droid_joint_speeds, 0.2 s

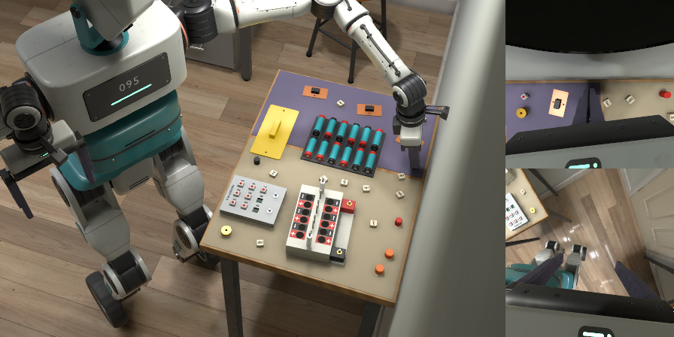R joints 128 63 -84 131 -49 107 -105, 259 -240 293, 0 0 -100, 0 -100 0, 128. L joints 101 67 -121 71 92 -62 47, 514 571 24, 17 14 -98, 67 -74 0, 3. Torso joints 349. Base. Camera 1114 -363 1384, -49 35 -80, 59 80 -2

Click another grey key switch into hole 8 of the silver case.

[0.00, 0.00, 0.00, 0.00, 0.00, 0.00, 0.00, 0.00, 0.00, 0.00, 0.00, 0.00, 0.00, 0.00, 0.00, 1.00, 0.000, 0.000, 0.000, 0.00]
